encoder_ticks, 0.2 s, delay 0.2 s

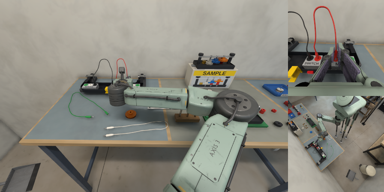R joints 50 104 -87 127 28 -77 -89, 828 95 107, 96 -1 -28, 0 -100 2, 8. Torso joints 549. Base. Head 0 38. Camera 243 0 441, 79 0 -61, 0 -100 0
2615,3227,1059,3494,2365,1177,1034,8,549,0,0,2048,2047,2479

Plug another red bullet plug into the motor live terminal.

2608,3228,1048,3475,2355,1191,1036,0,550,0,0,2048,2047,2479
